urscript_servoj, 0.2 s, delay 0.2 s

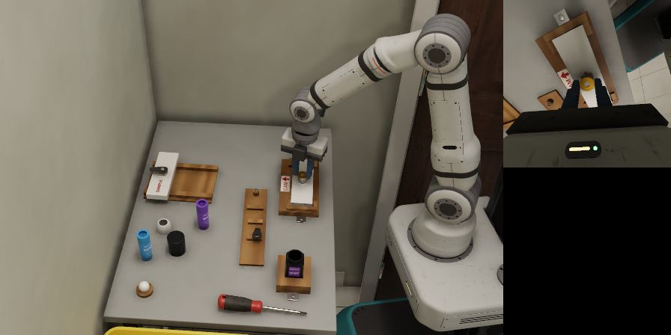R joints 33 10 128 0 43 88, 380 -208 70, -1 1 -100, -85 52 1, 26. Torso joints 382. Camera 695 1016 1262, -11 -72 -68, -99 14 0
servoj([0.5771, 0.1681, 2.2281, 0.0020, 0.7527, 1.5443])
rq_move(195)
set_torso([0.382])

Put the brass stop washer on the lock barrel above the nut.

servoj([0.5852, 0.1790, 2.2392, -0.0050, 0.7314, 1.5403])
rq_move(254)
